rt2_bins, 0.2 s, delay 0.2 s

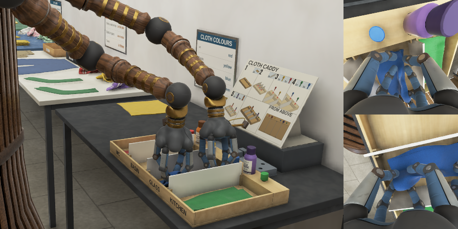R 568 -128 880, -5 9 -99, 89 -45 -8, 24, tips 0 -19 179, 37 0 179, 0 25 179, -25 0 179. L 737 -64 881, 11 -25 -96, 88 -43 21, 27, tips 0 20 179, 28 0 179, 0 -27 179, -27 0 179. Base. Camera 572 -1570 1521, -1 96 -29, 100 2 3

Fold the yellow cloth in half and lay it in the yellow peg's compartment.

0 129 128 133 126 126 126 223 128 128 128 128 128 128 128 128 128 128 128 128 128 128 131 130 128 128 219 128 128 128 128 128 128 128 128 128 128 128 128 128 128 128
